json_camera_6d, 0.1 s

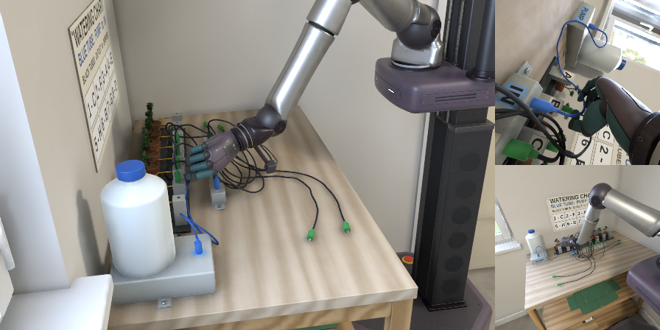R -144 16 1190, -91 29 28, -15 41 -90, 10, tips 17 29 106, 18 64 107, 6 43 73, -10 40 65, -21 39 59. Base. Camera 1493, -5 -90 -44
{"arm": {"position": [-0.144, 0.016, 1.190], "rotation": [0.380, 0.863, 0.332, -0.149, 0.412, -0.899], "gripper": 0.010, "thumb": [0.017, 0.029, 0.106], "index": [0.018, 0.064, 0.107], "middle": [0.006, 0.043, 0.073], "ring": [-0.010, 0.040, 0.065], "little": [-0.021, 0.039, 0.059]}, "base": [0.000, 0.000, 0.000]}

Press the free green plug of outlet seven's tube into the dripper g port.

{"arm": {"position": [-0.144, 0.016, 1.190], "rotation": [0.380, 0.863, 0.333, -0.149, 0.412, -0.899], "gripper": 0.009, "thumb": [0.017, 0.028, 0.107], "index": [0.018, 0.065, 0.108], "middle": [0.006, 0.043, 0.074], "ring": [-0.010, 0.040, 0.066], "little": [-0.021, 0.039, 0.060]}, "base": [0.000, 0.000, 0.000]}
